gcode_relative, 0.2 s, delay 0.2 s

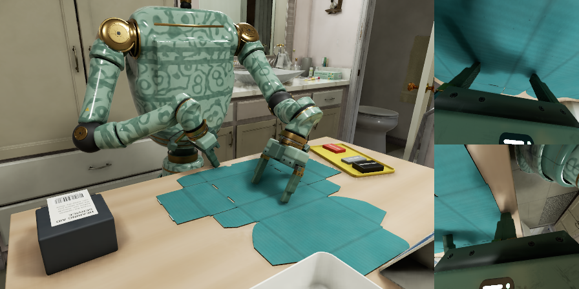R 318 -30 15, 0 47 -88, -100 0 1, 0. L 540 3 18, 0 -47 -88, 100 -1 0, 107. Base. Camera 1047 -460 372, -81 49 -33, 51 86 0

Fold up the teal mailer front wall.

T1 G91 G1 X1.2 Y0.0 Z7.2 A0.0 B0.0 C0.0 S0.2
T2 G91 G1 X0.0 Y0.0 Z0.0 A0.0 B0.0 C0.0 S107.1
